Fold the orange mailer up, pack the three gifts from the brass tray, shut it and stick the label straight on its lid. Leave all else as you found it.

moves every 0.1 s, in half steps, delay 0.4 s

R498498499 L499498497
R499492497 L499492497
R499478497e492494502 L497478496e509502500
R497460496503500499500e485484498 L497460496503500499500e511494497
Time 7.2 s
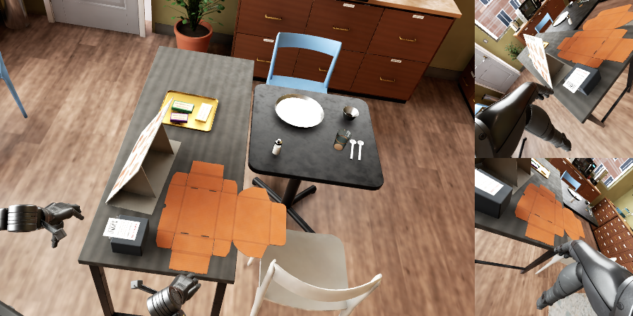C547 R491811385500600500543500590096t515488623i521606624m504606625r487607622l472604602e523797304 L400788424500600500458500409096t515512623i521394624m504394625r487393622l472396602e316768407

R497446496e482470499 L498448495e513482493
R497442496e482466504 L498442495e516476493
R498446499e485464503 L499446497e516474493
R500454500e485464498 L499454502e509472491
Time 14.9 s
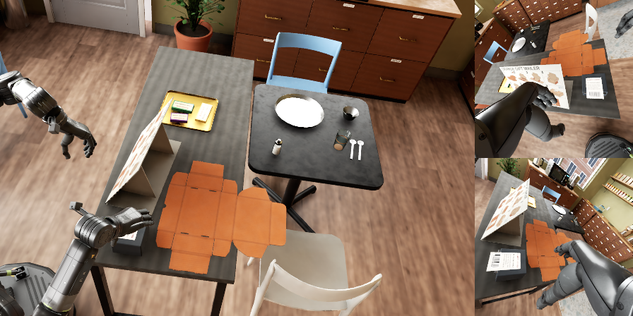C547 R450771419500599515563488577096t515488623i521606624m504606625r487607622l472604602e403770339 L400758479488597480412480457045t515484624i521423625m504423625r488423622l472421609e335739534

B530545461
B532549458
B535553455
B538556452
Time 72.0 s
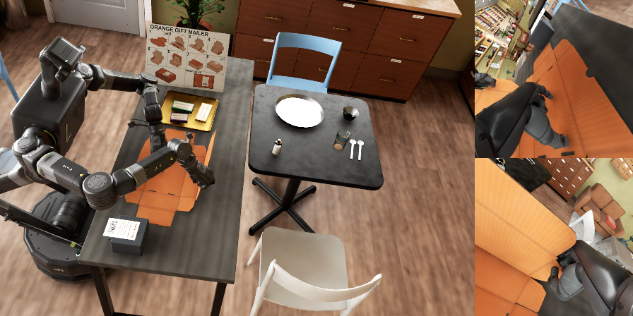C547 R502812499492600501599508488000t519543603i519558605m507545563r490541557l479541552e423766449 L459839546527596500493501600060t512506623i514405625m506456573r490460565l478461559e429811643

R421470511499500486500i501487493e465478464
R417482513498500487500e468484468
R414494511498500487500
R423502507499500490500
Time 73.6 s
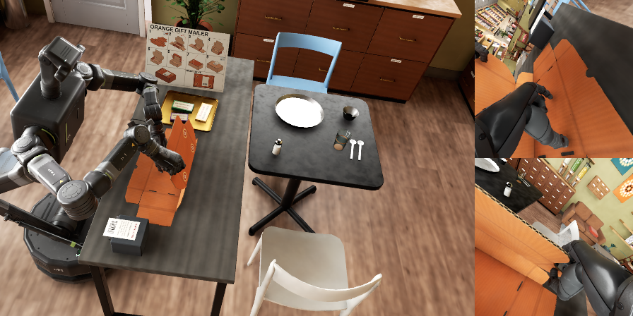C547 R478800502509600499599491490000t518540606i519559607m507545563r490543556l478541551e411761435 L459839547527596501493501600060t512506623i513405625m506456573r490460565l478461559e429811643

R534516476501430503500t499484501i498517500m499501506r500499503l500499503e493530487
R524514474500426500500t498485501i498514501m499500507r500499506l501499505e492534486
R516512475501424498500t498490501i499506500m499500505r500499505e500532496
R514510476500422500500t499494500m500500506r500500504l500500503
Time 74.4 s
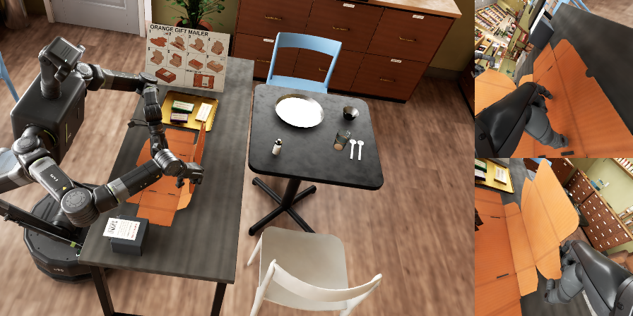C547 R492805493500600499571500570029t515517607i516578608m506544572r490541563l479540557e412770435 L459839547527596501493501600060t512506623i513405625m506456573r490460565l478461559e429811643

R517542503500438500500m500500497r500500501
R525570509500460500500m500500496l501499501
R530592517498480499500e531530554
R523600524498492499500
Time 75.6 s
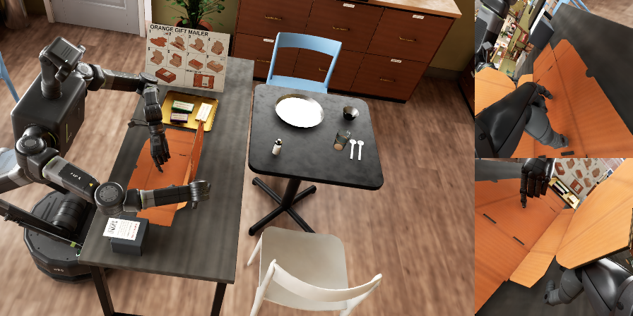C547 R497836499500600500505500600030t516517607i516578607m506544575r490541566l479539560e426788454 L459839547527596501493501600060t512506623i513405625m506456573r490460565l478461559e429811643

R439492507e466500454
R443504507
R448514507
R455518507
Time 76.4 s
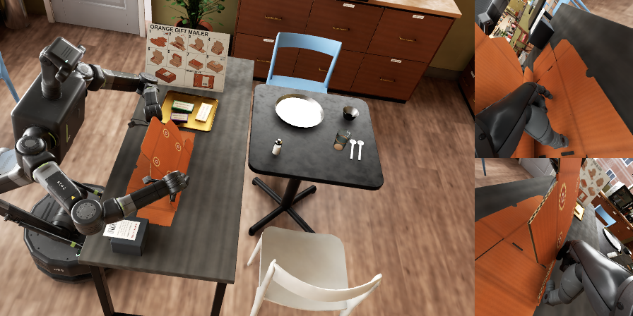C547 R475831501501600500506500600029t516517607i516578607m506544575r490541566l479539560e413787436 L459839547527596501494501600060t512506623i513405625m506456573r490460565l478461559e429811643

R546482496
R570482494
R579494489 L507522504502502501500
R577506477500504500500e536492550 L521504496502508497500
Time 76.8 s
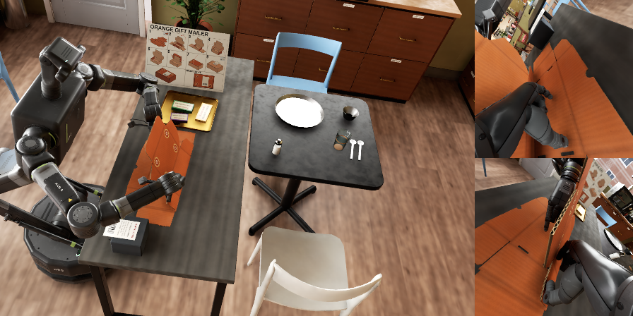C547 R474832501500600500506500600029t515516607i516578607m506544575r490541566l479539560e412787435 L458839547527596501494501600060t512506623i513405625m506456573r490460565l478461559e429811643

R567512458498508499500e525492537 L541488484503514490500
R542504421498510499500e504492505 L563486465502518485500
R509494390498510499500e482494471 L576488451498518483500t500499500i500499500m500500502r500500501
R478478371501514498500e456490439 L580492444498516483500
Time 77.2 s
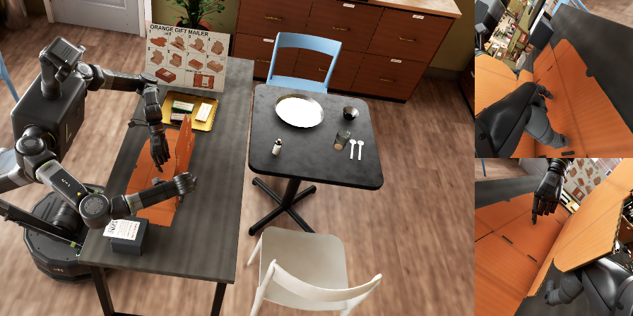C547 R489830499500600501506499600030t515516607i516578607m506544575r490541566l479539560e421786445 L460839546528596501496501600060t515506624i514404625m506456573r490460565l478461559e430811643

R456470381501518498500e439488425 L581496449499514486500m500500501r500500501
R426464419500524500500 L581500465499508490500t500501500
R402458461498528499500 L580502485
R391458494500530500500 L571500496
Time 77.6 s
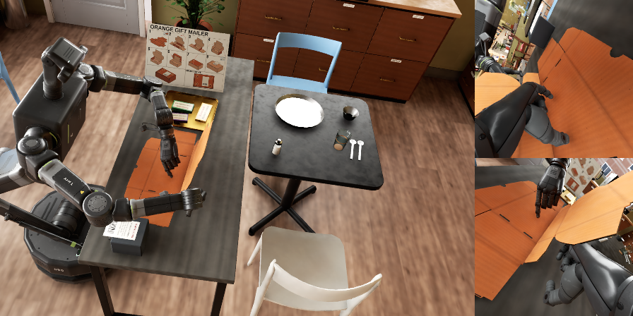C547 R493830478500600500514500599030t515516607i516578607m506544575r490541566l479539560e417784440 L476837537538592497508500600057t515502624i515404625m506457574r490460565l478461559e436809633

R394464514502532501500 L563500499
R409480548504536500500 L562500496
R432496581506538497500e445490476 L560500495
R456514604506534497500e483494493 L558500496
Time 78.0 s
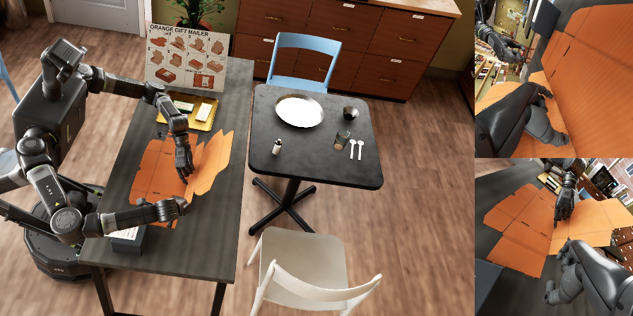C547 R475822467501600500533500594030t515516607i516578607m506544575r490541566l479539560e396782422 L492837532542591495512500599058t515503624i515404625m506456574r490460566l478461559e440807623

R471526612506530497500 L551496499
R475540614508526498500 L518496501500498500500
R474542607506522497500 L483488509501496503500
R468546601506518497500 L457486528500492512500
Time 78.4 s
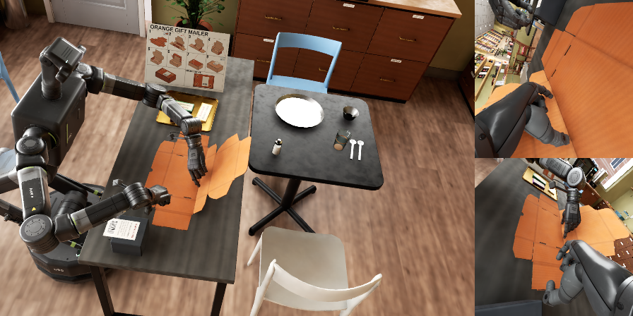C547 R461820478503600502554497584030t515516607i516578607m506544575r490541566l479539560e384780416 L504837530542591495512500599058t515503624i515404625m506456574r490460566l478461559e442805617

R469542588505514496500 L452484549500486521500
R476534562504510497500 L460488560500480528500e491492548
R487522539501506498500 L469494559501480531500e491490541
R495510518500504500500 L482498545501486523500
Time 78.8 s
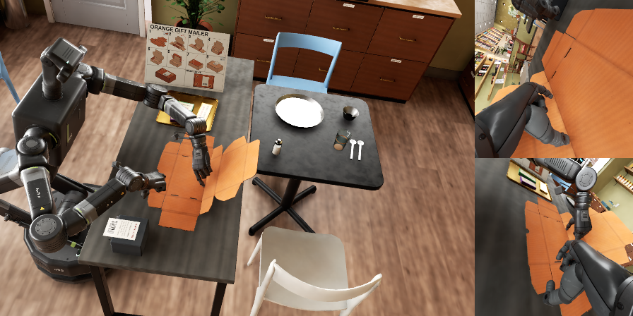C547 R456828501506600505567492573030t515516607i516578607m506544575r490541566l479539560e389782418 L506836531540591496510500600058t515503624i515403625m506456574r490460566l478461559e443804615

L487498527500490516500
L492498514
hold
hold
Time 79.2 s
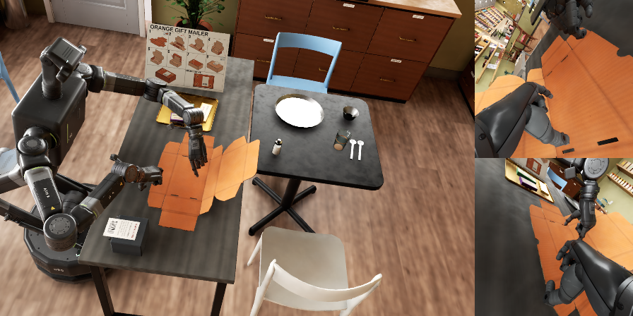C547 R453834513508599507572489569030t515516607i516578607m506544575r490541566l479539560e395788422 L498834543523597500497500600058t515503624i515403625m506456574r490460566l478461559e441803625

hold
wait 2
R496500503 L500500500
hold
hold
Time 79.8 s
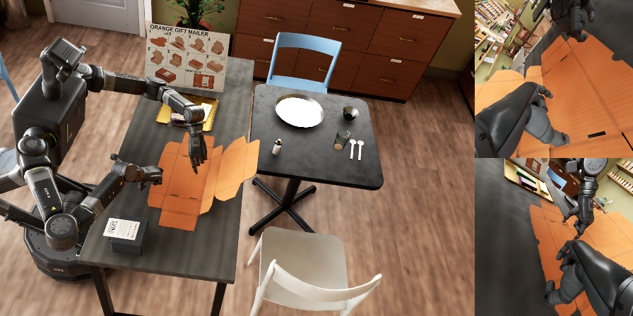C547 R452835513508599507572490569030t515516607i516578607m506544575r490541566l479539560e396788422 L497834546518598501494500600058t515503624i515403625m506456574r490460566l478461559e441802627

R497498501
hold
R498504503 L497500501
R501528519 L495510497
R504548530500502500500 L493520496500502500500
R505540524 L495526497
R506520510 L496524500
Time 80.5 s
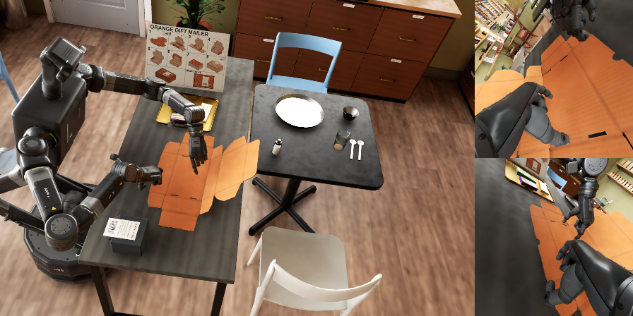C547 R452835513508599507572490569030t515516607i516578607m506544575r490541566l479539560e396788423 L497835545518598501494500600058t515503624i515403625m506456574r490460566l478461559e441802626

R506506501e505498503 L496522500
R510506499 L497530501t500499500
R514506499 L499532502t501498501
R514506499 Lt502497501i503498500
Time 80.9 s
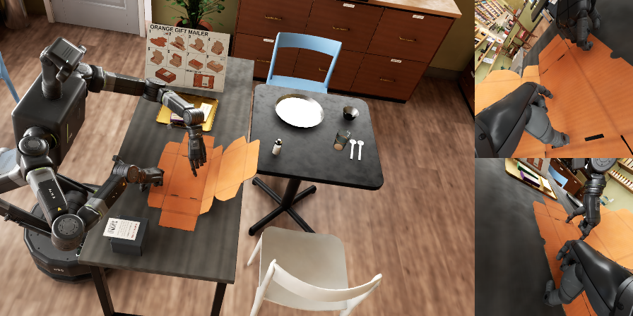C547 R453843517507599507573490568030t515516607i516578607m506544575r490541566l479539560e399793426 L496838545518598501494500600059t515504624i515404625m506456574r490460566l478461559e440804626

R511506497 Lt502496501
Rt499499500
Lt503495501
L500532504t503495501i504497500
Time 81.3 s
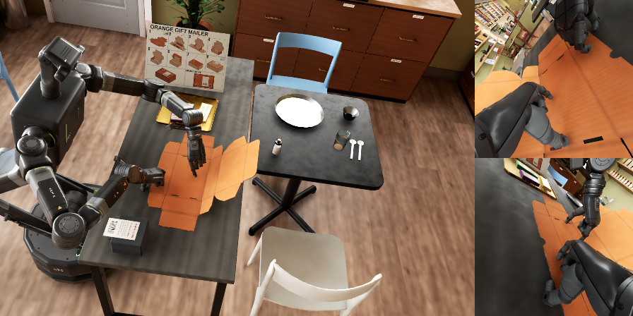C547 R455843517508599507573490568030t516516607i516578607m506544575r490541566l479539560e401792426 L496839544519598500494501600060t513506624i513405625m506456574r490460566l478461559e440805626

Lt503494502i504497501
R506506497 L497534505
R507506495t498500500 L496534507t503494501
R507502495 L496536507t504494501i504498500
R505496496t497500500
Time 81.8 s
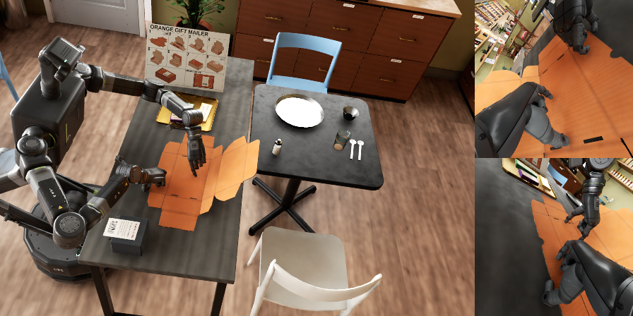C547 R455843517508599507573490568030t517516607i516578607m506544575r490541566l479539560e401792426 L496839544519598501494501600059t514505624i514404625m506456574r490460566l478461559e440805626

R499494497 Lt505495501
R496496500 Li504500500
R493500501 Lt505494501
R492504502t501500500
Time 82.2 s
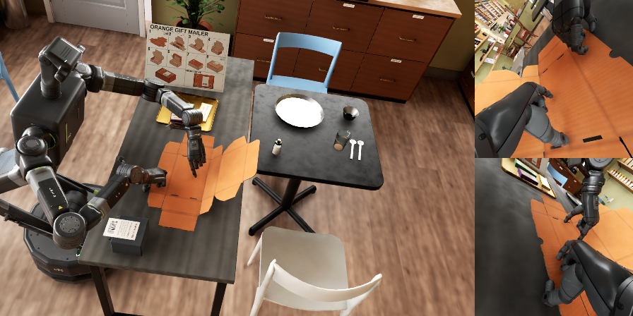C547 R456843517507600507573490568030t516516607i516578607m506544575r490541566l479539560e401792426 L496839545519598501494500600059t513503624i514402626m506456574r490460566l478461559e440805626

R497506501 Lt506494500i504501500
R502506501
R507506499 Lt506494501
R512506500t501500500 Li504502501
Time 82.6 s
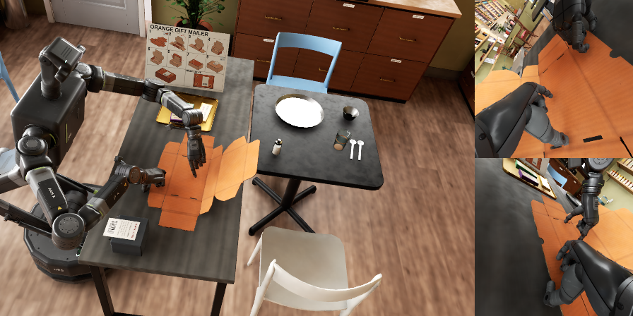C547 R454843517508599507573489568030t514516607i516578607m506544575r490541566l479539560e400793426 L496839545519598501494500600059t514504624i515402625m506456574r490460566l478461559e440805626

R512506500t501500500 Lt507493501i504503501
R510506499
R507506499 Lt507493502i504504502
hold
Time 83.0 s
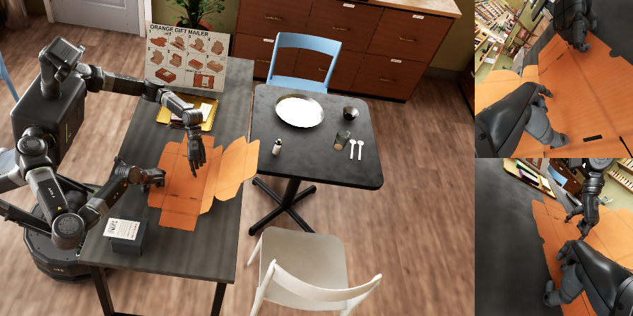C547 R455843517508599507573490568030t516516607i516578607m506544575r490541566l479539560e400793426 L496839545519598501494500600060t514504624i515401625m506456574r490460566l478461559e440805626

R504502500 Li504505502
R504498500t499501500 Lt508493501
R506492501t498501500
R506484501 Lt508492501i504505501
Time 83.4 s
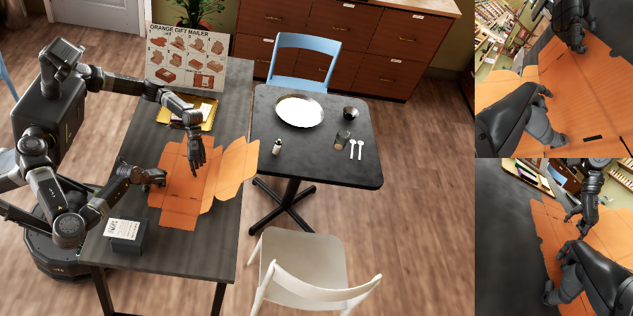C547 R456843516508599507573490568030t517516607i516578607m506544575r490541566l479539560e400792426 L496839545519598501494500600059t514504624i515402625m506456574r490460566l478461559e440805626

R509476500
R509474500t497501499 Li503505501
R509482500 Li503506501
Lt508491502
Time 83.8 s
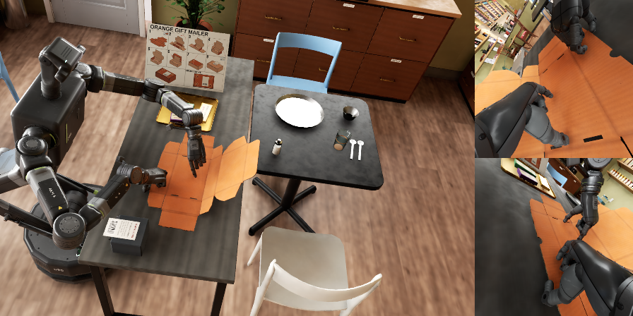C547 R456842516507599507573490568031t518515608i516578607m506544575r490541566l479539560e400792426 L496839545519598501494500600059t514504624i515402625m506456574r490460566l478461559e440805626

R502498501t501500500
Rt501500500
Li503507502
Lt508490501
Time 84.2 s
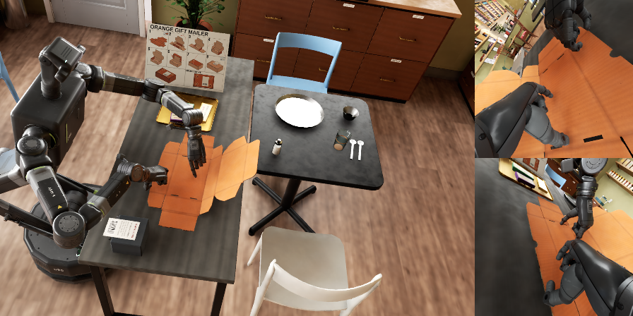C547 R457838516508599507573489568030t515516607i516578607m506544575r490541566l479539560e401790426 L496839544519598501494500600060t514504624i515402625m506456574r490460566l478461559e440805626

R503500502
hold
Li503508501
hold
Lt509489501
Lt509489502
